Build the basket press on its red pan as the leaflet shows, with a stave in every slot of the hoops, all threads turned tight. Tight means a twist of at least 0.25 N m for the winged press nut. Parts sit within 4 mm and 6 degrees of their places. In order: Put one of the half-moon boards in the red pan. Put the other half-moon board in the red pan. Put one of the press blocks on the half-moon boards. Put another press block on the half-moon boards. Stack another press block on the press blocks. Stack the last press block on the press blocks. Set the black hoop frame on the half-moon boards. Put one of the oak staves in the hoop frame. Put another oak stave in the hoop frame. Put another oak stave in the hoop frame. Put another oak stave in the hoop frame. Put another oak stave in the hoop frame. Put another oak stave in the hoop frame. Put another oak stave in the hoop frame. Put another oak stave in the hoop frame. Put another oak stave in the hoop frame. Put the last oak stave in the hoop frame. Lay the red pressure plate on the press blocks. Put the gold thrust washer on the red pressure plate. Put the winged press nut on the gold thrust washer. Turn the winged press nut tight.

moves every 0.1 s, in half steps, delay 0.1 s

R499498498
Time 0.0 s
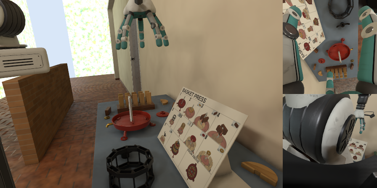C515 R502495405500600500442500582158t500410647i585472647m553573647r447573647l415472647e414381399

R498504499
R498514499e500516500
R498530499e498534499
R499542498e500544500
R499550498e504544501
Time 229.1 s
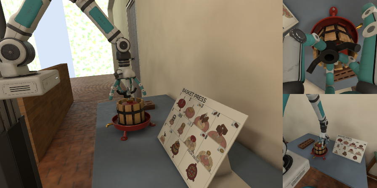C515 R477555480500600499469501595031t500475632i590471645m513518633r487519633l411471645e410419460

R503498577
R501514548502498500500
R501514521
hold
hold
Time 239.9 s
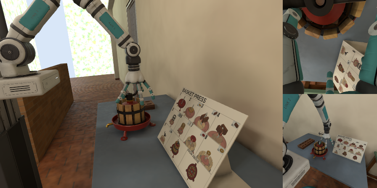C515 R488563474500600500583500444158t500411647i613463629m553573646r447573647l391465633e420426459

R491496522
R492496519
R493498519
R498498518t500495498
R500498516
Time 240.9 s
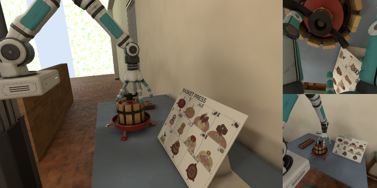C515 R487562480499600500585500447158t500415648i613463629m553573646r447573647l391465633e420426461

Rt500490496
R499500504
R498500491
R498498481t500490496
R502498476
R505498470t500498499
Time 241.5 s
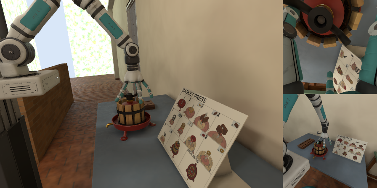C515 R487563478500600500583500444158t500405644i613463629m553573646r447573647l391465633e420426460

R509498471t500503502
R509484479t500505502
R502458490t500504502
R498436501
R492424508
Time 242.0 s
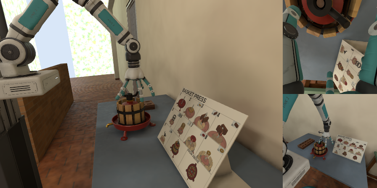C515 R489553474500600500583500444158t500410646i613463629m553573646r447573647l391465633e416422457

R484424523
R476434542
R470448557
R467458564
R464462566
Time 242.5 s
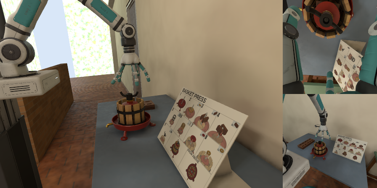C515 R483538487500600500583500444158t500410647i613463629m553573646r447573647l391465633e405415460

R464462566
R467466560
R473472547
R483482529
R491490510
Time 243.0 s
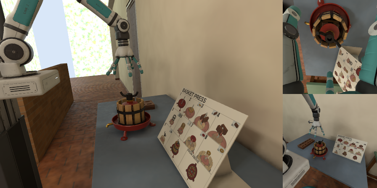C515 R475530502500600500583500444158t500410647i613463629m553573646r447573647l391465633e398413463

R498496500
R499498498
hold
hold
hold
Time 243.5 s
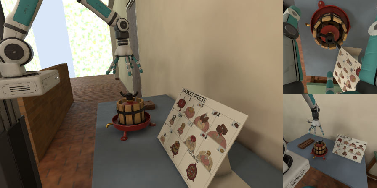C515 R475530502500600500583500444158t500410647i613463629m553573646r447573647l391465633e398413463

hold
hold
hold
hold
hold
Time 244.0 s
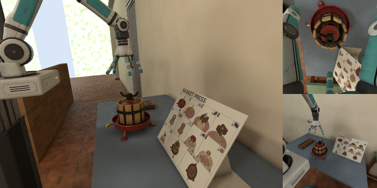C515 R475530502500600500583500444158t500410647i613463629m553573646r447573647l391465633e398413463

done
